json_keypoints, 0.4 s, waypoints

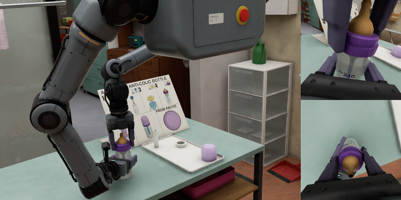R 354 86 133, 0 0 -100, -29 -96 0, 64. L 365 71 68, 57 -81 -14, -82 -57 -1, 65. Base. Camera -696 661 654, 79 -54 -28, -58 -81 -6
{"right": {"points": [353.7, 86.7, 253.3, 365.7, 126.4, 133.2, 341.6, 46.1, 133.4]}, "left": {"points": [296.5, 167.7, 84.0, 330.1, 46.0, 67.3, 399.7, 95.0, 67.8]}, "base": [0.0, 0.0, 0.000]}

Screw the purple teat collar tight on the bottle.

{"right": {"points": [352.9, 86.4, 252.0, 386.9, 100.3, 132.0, 318.7, 72.1, 132.1]}, "left": {"points": [296.7, 167.3, 84.3, 334.5, 48.5, 67.3, 396.0, 92.0, 67.5]}}
